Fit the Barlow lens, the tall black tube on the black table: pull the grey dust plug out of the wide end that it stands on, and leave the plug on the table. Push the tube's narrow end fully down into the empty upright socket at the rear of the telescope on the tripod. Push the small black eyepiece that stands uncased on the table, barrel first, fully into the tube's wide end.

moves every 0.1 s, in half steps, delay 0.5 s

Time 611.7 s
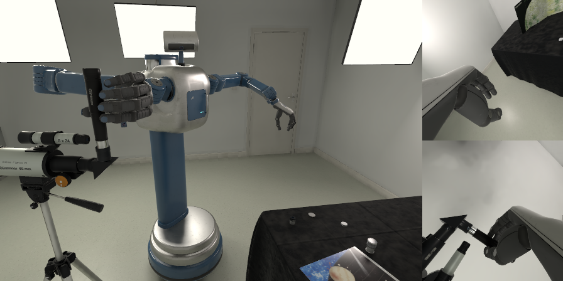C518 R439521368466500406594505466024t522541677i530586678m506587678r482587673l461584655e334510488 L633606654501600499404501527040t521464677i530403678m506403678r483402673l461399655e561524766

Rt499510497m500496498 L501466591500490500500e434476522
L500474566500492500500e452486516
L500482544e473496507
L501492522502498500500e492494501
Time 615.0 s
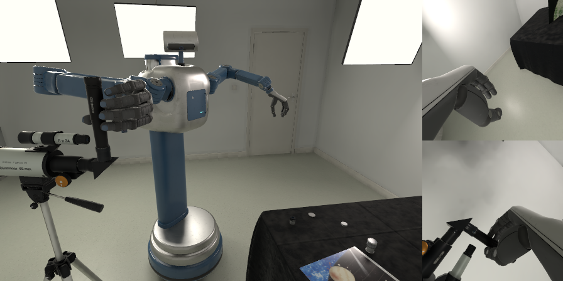C518 R439526368466500406594505466024t521541676i530586678m506587678r482587673l461584655e335510487 L634592691500600500401500513040t521464677i530403678m506403678r483402673l461399655e531510779

Rt500505499i500498499m500498499
Rt500499500i500501500m500501500r500501500
Rl500501500
Rt500499500i500501500m500501500
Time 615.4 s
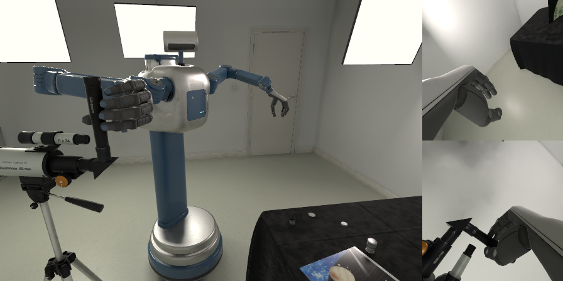C518 R439526368466500406594505466024t521541676i530586678m506587678r482587673l461584655e334510488 L634592691500600500401500513040t521464677i530403678m506403678r483402673l461399655e531510779

Ri500501500m500501500r500501500l500502500
Rt500499500i500502500m500502500r500502500l500502500
Rt500495500i500505500m500506500r500506500l500506500
Rt500493500i500509500m500508500r500509500l500511500
Rt500496500l501512500
